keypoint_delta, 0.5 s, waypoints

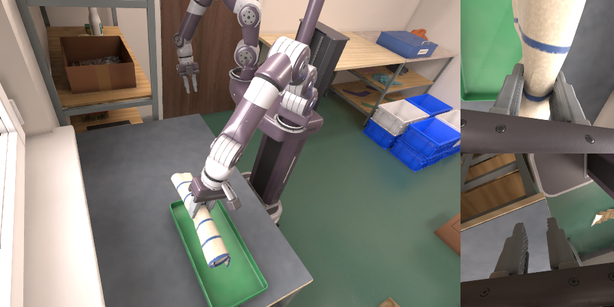R -87 664 1142, 26 93 -27, 92 -16 36, 26. L 10 627 427, -20 98 -10, -87 -22 -43, 34. Base. Camera 778, 11 67 73, 99 -15 0

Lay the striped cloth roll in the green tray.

R499500499502500502502500502 L508501454505499500487497492 B500500500
